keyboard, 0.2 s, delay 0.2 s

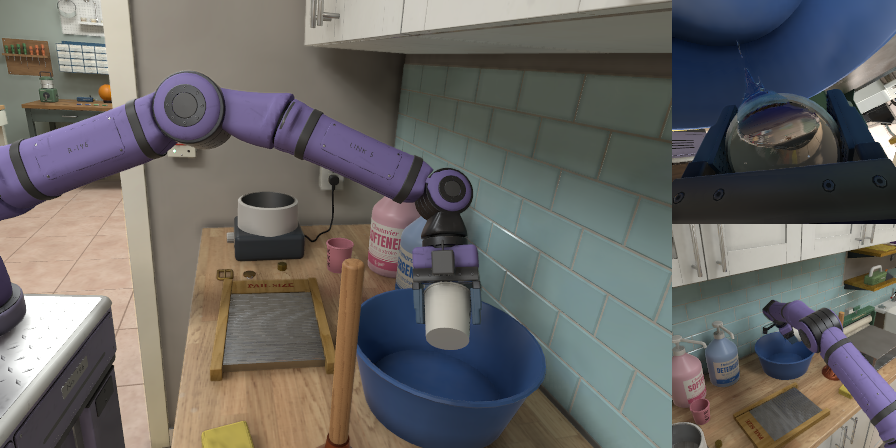R 192 346 557, 4 83 -56, 93 -24 -29, 69. Camera 523, 2 35 94, 100 -7 0

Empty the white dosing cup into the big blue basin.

> d3 r2 w3 k8 q6 x9
